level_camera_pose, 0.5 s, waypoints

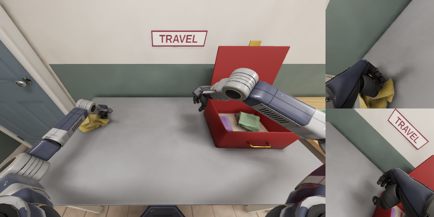R 174 344 403, -2 99 13, -17 -13 98, 36, tips 15 22 124, 21 72 125, 4 73 125, -13 73 121, -28 75 109. L -411 566 533, -18 98 3, 0 3 -100, 0, tips 13 -43 120, 21 -52 125, 4 -55 125, -13 -56 122, -30 -59 111. Base. Head 0 42. Camera 1406, 0 67 74, 100 0 0
R543586351498599513483487598036t500500500i500500500m500500500r500500500l500500500 L397642383482598503500503400000t500500500i500500500m500500500r500500500l500500500 B500500500 E500500

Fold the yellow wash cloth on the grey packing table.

R544586351498599513483486598036 L390629384493600503501503400046t502527504i499474500m500477500r500479500l503480498
